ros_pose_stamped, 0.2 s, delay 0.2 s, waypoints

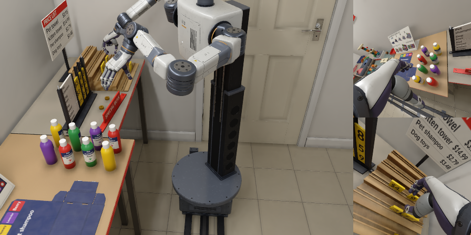R 295 -640 961, 1 0 -100, 81 -59 1, 35, tips 15 22 124, 24 72 125, 6 72 125, -10 40 66, -22 39 60. L 502 13 1147, 0 0 -100, -100 0 0, 96, tips 15 12 123, 21 -106 124, 4 -106 125, -13 -107 122, -28 -104 102. Base. Camera 884 1160 1855, -40 -69 -61, -86 52 -2
right_pose: {position: {x: 0.2954, y: -0.6395, z: 0.9605}, orientation: {x: 0.891, y: 0.454, z: 0.004, w: 0.004}}
right_gripper: {position: 0.0352}
right_thumb: {thumb_x: 0.0153, thumb_y: 0.0216, thumb_z: 0.1241}
right_index: {index_x: 0.0237, index_y: 0.0717, index_z: 0.1252}
right_middle: {middle_x: 0.0060, middle_y: 0.0720, middle_z: 0.1251}
right_ring: {ring_x: -0.0097, ring_y: 0.0401, ring_z: 0.0657}
right_little: {little_x: -0.0215, little_y: 0.0390, little_z: 0.0596}
left_pose: {position: {x: 0.5021, y: 0.0127, z: 1.1473}, orientation: {x: 0.708, y: -0.707, z: 0.000, w: 0.000}}
left_gripper: {position: 0.0960}
left_thumb: {thumb_x: 0.0151, thumb_y: 0.0120, thumb_z: 0.1231}
left_index: {index_x: 0.0211, index_y: -0.1057, index_z: 0.1242}
left_middle: {middle_x: 0.0040, middle_y: -0.1062, middle_z: 0.1253}
left_ring: {ring_x: -0.0125, ring_y: -0.1069, ring_z: 0.1216}
left_little: {little_x: -0.0281, little_y: -0.1044, little_z: 0.1022}
base: {forward: 0.0000, left: 0.0000, turn_left: 0.000}

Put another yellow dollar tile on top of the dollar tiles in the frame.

right_pose: {position: {x: 0.2379, y: -0.6865, z: 0.9105}, orientation: {x: 0.884, y: 0.467, z: 0.015, w: 0.022}}
right_gripper: {position: 0.0357}
right_thumb: {thumb_x: 0.0154, thumb_y: 0.0217, thumb_z: 0.1241}
right_index: {index_x: 0.0232, index_y: 0.0721, index_z: 0.1255}
right_middle: {middle_x: 0.0061, middle_y: 0.0726, middle_z: 0.1255}
right_ring: {ring_x: -0.0097, ring_y: 0.0401, ring_z: 0.0658}
right_little: {little_x: -0.0210, little_y: 0.0391, little_z: 0.0589}
left_pose: {position: {x: 0.5020, y: 0.0120, z: 1.1472}, orientation: {x: 0.708, y: -0.707, z: 0.000, w: 0.000}}
base: {forward: 0.0001, left: 0.0000, turn_left: 0.000}
